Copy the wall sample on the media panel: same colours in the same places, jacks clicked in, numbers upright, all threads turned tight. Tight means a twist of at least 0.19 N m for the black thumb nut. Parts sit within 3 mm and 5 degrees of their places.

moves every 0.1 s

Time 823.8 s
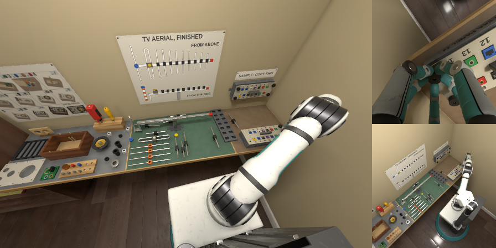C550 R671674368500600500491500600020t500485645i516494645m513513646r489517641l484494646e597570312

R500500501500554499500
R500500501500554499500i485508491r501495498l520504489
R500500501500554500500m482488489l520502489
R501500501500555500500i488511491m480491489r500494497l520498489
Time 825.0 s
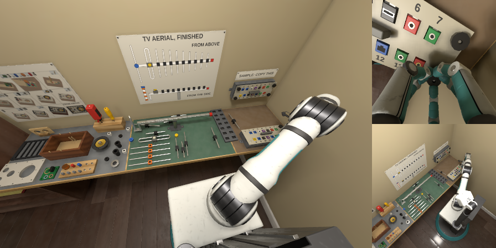C550 R671674369500600500595500469019t500487643i510495643m513507644r485519642l489488644e597570312

Rt500508495m477499490
R502499494500512500500i489505492m479500492r510488492
R503499494500533500500r508490494l514510490
R503499493500541500500t500505497i493503495m486499495r504493496l510506494
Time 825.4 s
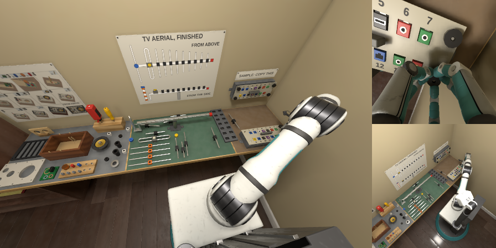C550 R671674369500600500586500449019t500488643i510494642m513508644r487521641l489490644e597570311

R502499493500527500500t500501500i499502500m497499499r499497500l503501499
Rt500499501i502502501m499500500r497499501l500499500
R501499494t500499500m499502500r496500501
Ri501503499r497500500l500500499
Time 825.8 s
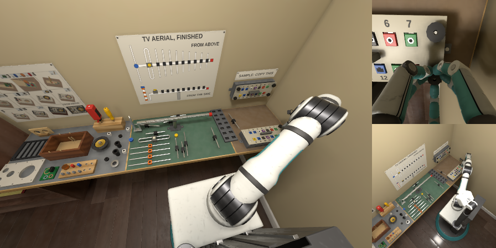C550 R671674369499600501572501431022t500485645i513491644m517507645r486520642l487488645e597570311

Rt500500499i501503499m498503500r497501500l499500499
Rt500498499i503503499m499505500r496502500l497500499
Rt500490500i511501500m504512500r494508502l488500500
Rt500487501i514501501m504515501r494509503l485500501
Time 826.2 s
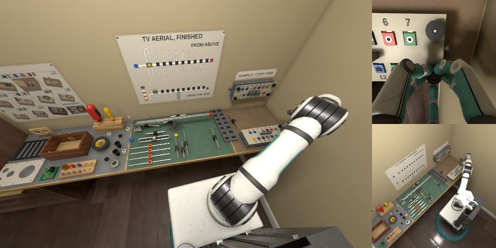C550 R671674368499600500572501431030t500481644i517492644m517511644r482523642l484488644e597570311

Rt500487502i515500502m501515502r495508504l488502502
Rt500495502i507499502m499508502
Ri502498502m497503501r499502502l497503502
R499499499i499499501r502498501
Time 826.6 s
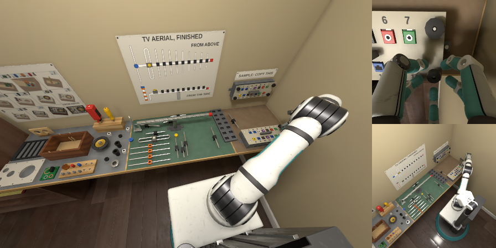C550 R671674368499600500572500430049t500471646i529492646m518525646r477530646l473490646e597570312

R500499499r505494501l500501501
R500496499t500502499i497500499m499497499r502498499l502501499
R499488499t500508497i489503496m494490496r506492496l511504496
R494480499500499499500t500510496i486504494m492488494r506491495l514505494
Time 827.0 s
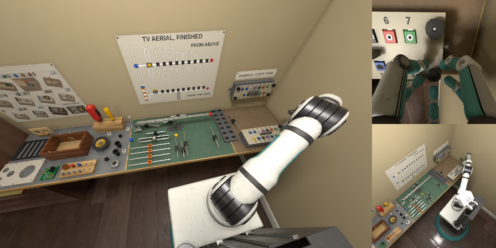C550 R671672368499600500572500430041t500473645i525492645m516522645r481526645l475492645e596569311

R480476496500495500500t500497501i503499501m501502501r499502501l498499501
R464479494500489500500t500497503i504498503m503504503r498503503l496499503
R449488495500481500500t500498503i504498504m503504504r499502503l495498504
R441496496500476501500
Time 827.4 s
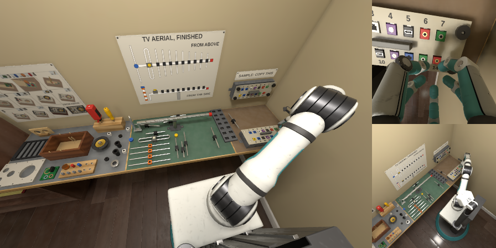C550 R657664366500600500582500443039t500474646i524492646m515521646r482525646l477492646e586557308

R439499497500474501500r502497500
R439499497500473501500r503496500
R438499497500473501500
R438499497500474501500i501500500r502497500l499500500
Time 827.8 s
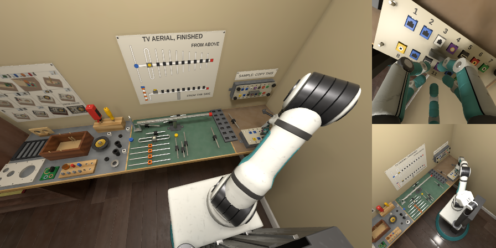C550 R631664366499600500598501480034t500476646i523492646m515520646r484522646l477492647e572546303

R439499497500474501500i500501500l500501500
R439499497501474502500
R439499497501474502500
R439500497500474501500
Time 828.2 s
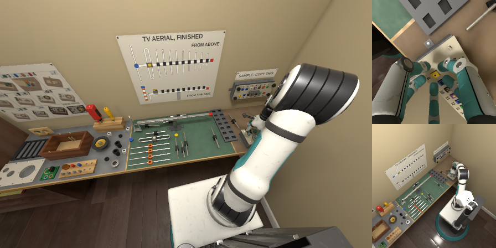C550 R604664365498600500598502520033t500476647i523493646m514520646r486520646l477493647e560539298

R439500497500474501500i500499500l500499500
R439499497501474501500
R440499497501474501500
R439500497501474502500
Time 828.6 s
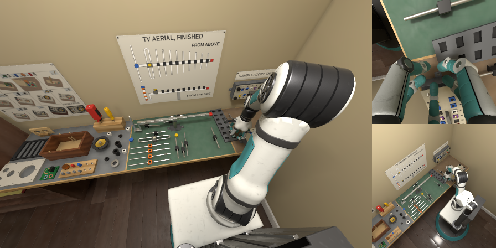C550 R578664364498600500583501556033t500476647i523492646m514520646r486520646l477492647e549535292

R439500498501474502500
R440499498501475501500
R440499498501474501500
R440499498501474502500
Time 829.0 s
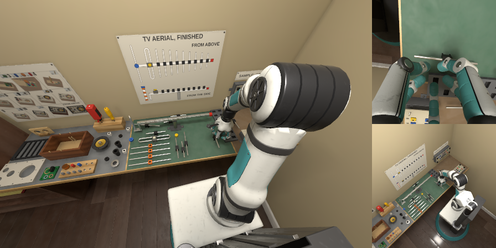C550 R554664363498600501559501581033t500476647i523492646m514520646r486520646l477492647e542533288

R439500498501474502500
R439500498501474501500
R440499498501474501500
R440499498501474502500
